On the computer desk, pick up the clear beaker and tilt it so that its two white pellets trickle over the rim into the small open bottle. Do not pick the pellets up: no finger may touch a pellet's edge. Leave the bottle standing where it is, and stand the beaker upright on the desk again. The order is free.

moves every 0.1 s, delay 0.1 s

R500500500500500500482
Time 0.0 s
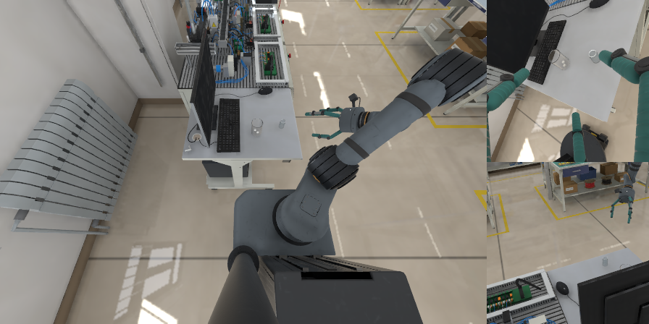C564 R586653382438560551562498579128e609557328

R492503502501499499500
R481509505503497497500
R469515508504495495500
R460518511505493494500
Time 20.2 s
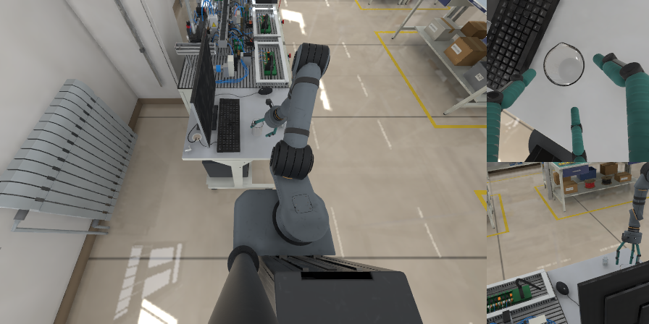C564 R529696406467589532540482590110e551572366

R513453486
R512457488
R509464491
R506476494
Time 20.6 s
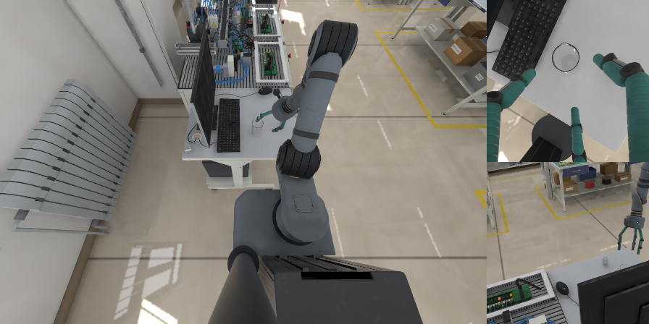C564 R535674400468589533540482590110e555554354

R502490497
hold
hold
R500500500
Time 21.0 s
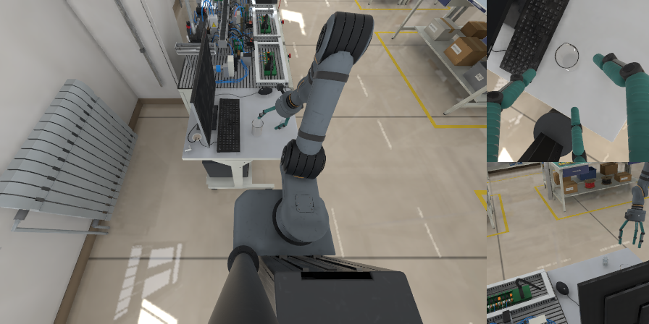C564 R537667398467589532540482590110e556549349

hold
hold
hold
hold
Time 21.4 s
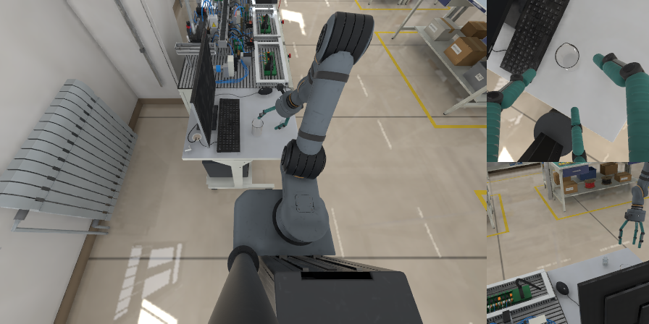C564 R537667398467589532540482590110e556549349

hold
hold
hold
hold
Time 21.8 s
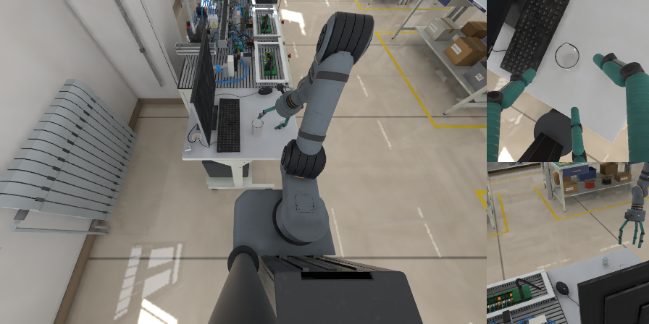C564 R537667398467589532540482590110e556549349

hold
hold
hold
hold
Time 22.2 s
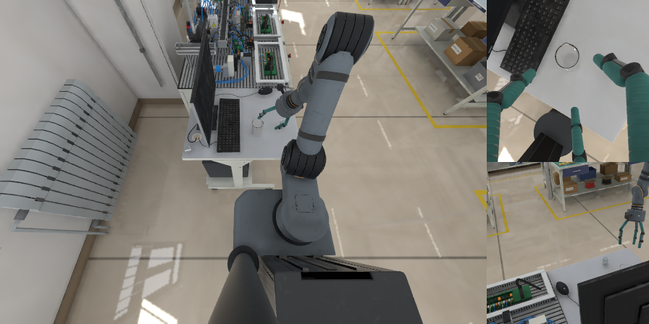C564 R537667398467589532540482590110e556549349

done
